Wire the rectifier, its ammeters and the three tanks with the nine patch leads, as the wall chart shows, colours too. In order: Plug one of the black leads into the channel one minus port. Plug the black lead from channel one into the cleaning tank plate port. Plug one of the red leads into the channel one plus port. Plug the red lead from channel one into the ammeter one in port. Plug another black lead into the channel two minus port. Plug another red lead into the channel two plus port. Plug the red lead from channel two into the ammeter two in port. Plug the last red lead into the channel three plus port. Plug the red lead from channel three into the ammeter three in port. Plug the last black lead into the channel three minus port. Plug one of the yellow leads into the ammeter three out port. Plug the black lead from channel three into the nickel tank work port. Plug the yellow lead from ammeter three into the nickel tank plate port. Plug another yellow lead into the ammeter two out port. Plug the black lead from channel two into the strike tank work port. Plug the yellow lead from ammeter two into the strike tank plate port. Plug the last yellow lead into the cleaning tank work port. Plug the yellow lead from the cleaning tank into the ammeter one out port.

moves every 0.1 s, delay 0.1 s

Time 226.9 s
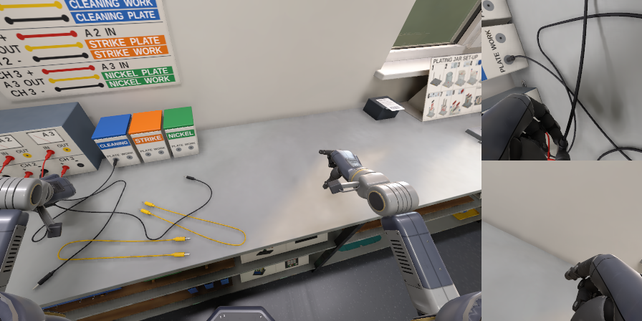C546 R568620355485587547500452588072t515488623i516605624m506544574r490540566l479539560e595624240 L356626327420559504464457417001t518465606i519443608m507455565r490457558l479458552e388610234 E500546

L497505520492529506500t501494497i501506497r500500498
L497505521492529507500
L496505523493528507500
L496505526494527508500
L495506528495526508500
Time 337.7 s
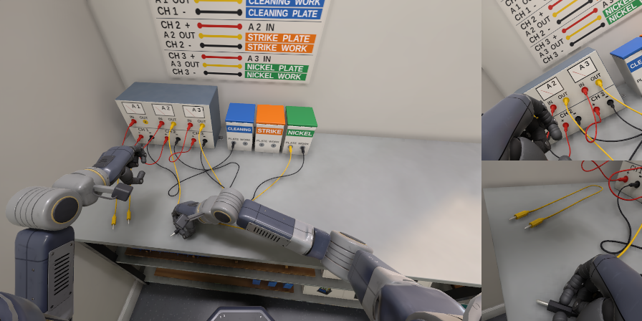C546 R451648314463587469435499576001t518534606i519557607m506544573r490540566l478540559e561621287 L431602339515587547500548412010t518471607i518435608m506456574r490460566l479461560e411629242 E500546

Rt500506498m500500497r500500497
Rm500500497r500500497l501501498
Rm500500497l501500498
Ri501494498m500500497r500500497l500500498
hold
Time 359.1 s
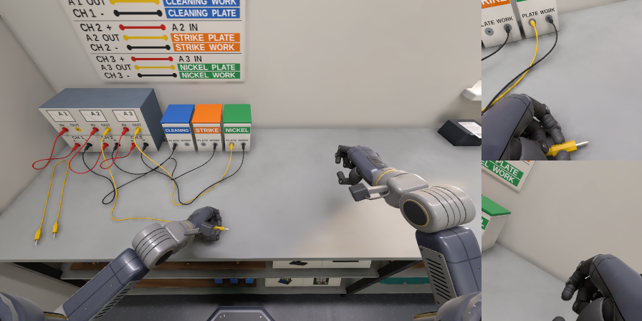C546 R567603339485587547501452588010t517529606i518565608m506543574r490540566l479539559e599620236 L482647315548587499499500400000t518465605i519444607m507456566r491460558l479460553e400622237 E500546

L492479507500499500500t500498500m500499500r499498500l500499500
L488479514499496500500m500500502r499499501l500500501
L486482523498491500500r499499502l500500502
L486487531497485500500m500501502r500500502
L486491536495479500500e519509533
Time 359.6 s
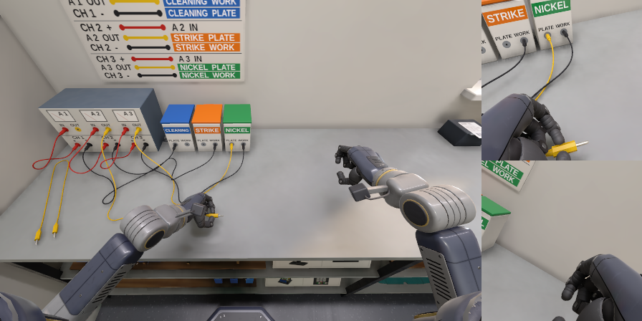C546 R567603339485587547500452588010t517529606i518565608m506543574r490540566l479539559e599620236 L477637322548587501506498400001t518466606i519444608m507456565r490458558l478459553e403624244 E500546

L486494538494475499500e514502540
L486495538494473499500t501496498e510496542
L487496536495472499500t501495497i501504498m500499499r500500499l500500499e509492542
L488498534495472498500m500499498r500499498e509490539
L489499533495472497500t501494497i501505498l500499498e510489537
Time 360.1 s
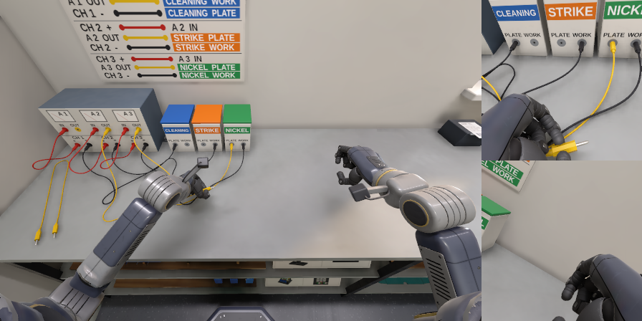C546 R567603339485587547501452588010t517529606i518565608m506543574r490540566l479539559e599620235 L470634344546588514550487414001t518466606i519444608m507456566r490458559l478459553e411625265 E500546

L490500533495472496500m500500498r500499498e512488535
L490501533496473496500e514487532
L490503533497473496500t501494497i501506497e515486530
L491504534497472495500e517486530
L492504535497473494500e519485529
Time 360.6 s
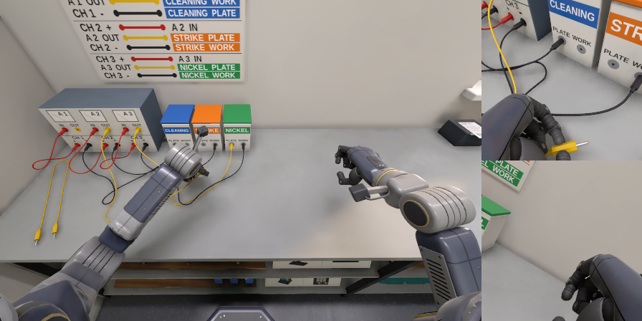C546 R567603338485587547501452588010t517529606i518565608m506543574r490540566l479539559e598621235 L464635363541586529585475453000t518465606i519444608m507455563r490457556l478458551e418618283 E500546

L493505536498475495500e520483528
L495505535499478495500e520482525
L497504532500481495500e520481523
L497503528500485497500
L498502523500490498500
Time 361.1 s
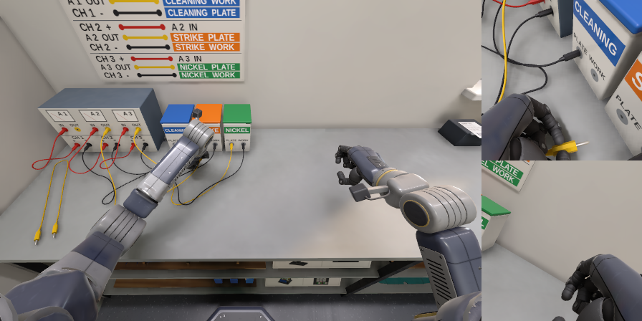C546 R567603338485587547501452588010t517529606i518565608m506543574r490540566l479539559e598620235 L461638384534584542593465496000t518465606i519444608m507456563r490457556l478458551e429608298 E500546

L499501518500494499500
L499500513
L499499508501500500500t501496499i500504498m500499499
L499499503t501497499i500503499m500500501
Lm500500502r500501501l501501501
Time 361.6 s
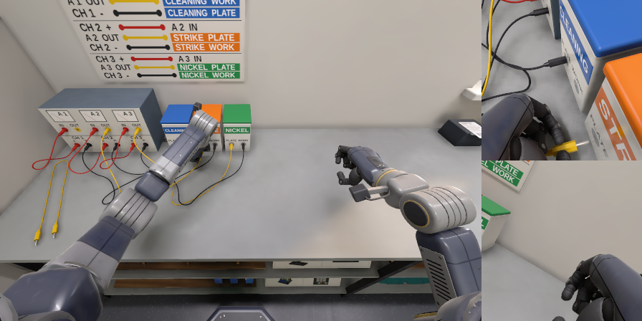C546 R567603338485587547501452588010t517529606i518565608m506543574r490540566l479539559e598621235 L460638393531584545593463506000t518465606i519444608m507455563r490457556l478458551e435602304 E500546

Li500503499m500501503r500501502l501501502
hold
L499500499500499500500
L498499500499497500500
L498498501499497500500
